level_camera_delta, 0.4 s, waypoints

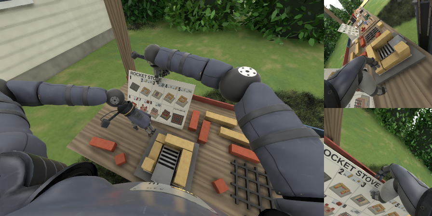R -13 408 523, 0 100 -1, 34 1 94, 42, tips 15 18 124, 24 76 125, 7 76 125, -10 41 66, -21 39 60. L -95 513 239, 0 100 0, -93 0 36, 61, tips 15 -8 125, 24 -85 126, 6 -85 126, -10 -40 66, -21 -39 59. Base. Camera 1464, 0 80 60, 100 0 0

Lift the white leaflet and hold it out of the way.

R500502500500500500495t500505500i500495500m500495500r500500500l500500500 L500500500500500500499t500500500i500499500m500499500l500500499 B500500500
